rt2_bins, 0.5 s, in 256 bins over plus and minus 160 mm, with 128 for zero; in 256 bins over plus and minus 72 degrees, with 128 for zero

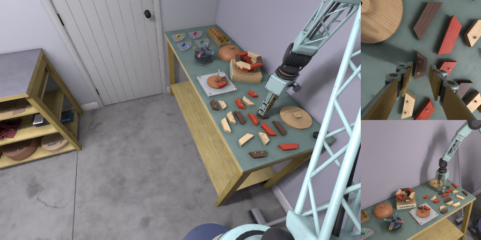R 753 -211 65, 0 1 -100, -67 74 0, 40. Base. Camera 55 217 795, 62 6 -78, 9 -100 0

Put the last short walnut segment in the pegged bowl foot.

0 128 128 123 128 128 128 197 128 128 128
